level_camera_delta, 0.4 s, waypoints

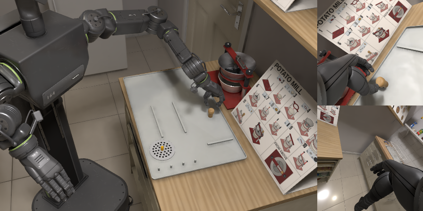R -254 694 429, 0 100 0, 84 0 -54, 81, tips 13 -10 103, 18 89 104, 3 90 105, -11 90 102, -24 88 86. L 231 933 954, 0 100 0, -100 0 7, 30, tips 12 -18 104, 20 -61 105, 5 -61 105, -8 -34 55, -18 -33 50. Base. Camera 1012, 0 70 71, 100 0 0

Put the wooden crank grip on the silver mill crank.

R500500500 L499510499500500500504t500503500i500496500m500497500r500500500l501500500 B500500500
